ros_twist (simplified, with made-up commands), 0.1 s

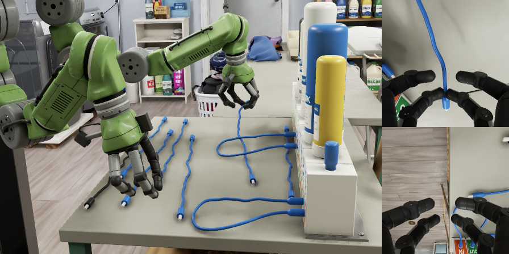R 478 -406 97, 30 0 -95, 0 100 0, 26, tips 18 -21 130, 18 21 130, -18 16 147, -18 -16 147. L 603 279 72, 9 24 -97, -93 36 0, 26, tips 18 21 131, 18 -21 130, -18 -8 145, -18 8 142. Base. Camera 709 -1188 463, -17 94 -29, 98 17 -4

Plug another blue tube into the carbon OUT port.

right_twist: {linear: {x: 0.000, y: 0.000, z: 0.000}, angular: {x: 0.00, y: 0.00, z: 0.00}}
right_gripper: {position: 0.026}
right_thumb: {thumb_x: 0.000, thumb_y: 0.000, thumb_z: 0.000}
right_index: {index_x: 0.000, index_y: 0.000, index_z: 0.000}
right_middle: {middle_x: 0.000, middle_y: 0.000, middle_z: 0.000}
right_ring: {ring_x: 0.000, ring_y: 0.000, ring_z: 0.000}
left_twist: {linear: {x: 0.017, y: -0.001, z: -0.005}, angular: {x: -0.04, y: 0.01, z: -1.06}}
left_gripper: {position: 0.026}
left_thumb: {thumb_x: 0.000, thumb_y: 0.000, thumb_z: 0.000}
left_index: {index_x: 0.000, index_y: 0.000, index_z: 0.000}
left_middle: {middle_x: 0.000, middle_y: 0.000, middle_z: 0.000}
left_ring: {ring_x: 0.000, ring_y: 0.000, ring_z: 0.000}
cmd_vel: {linear: {x: 0.000, y: 0.000}, angular: {z: 0.00}}
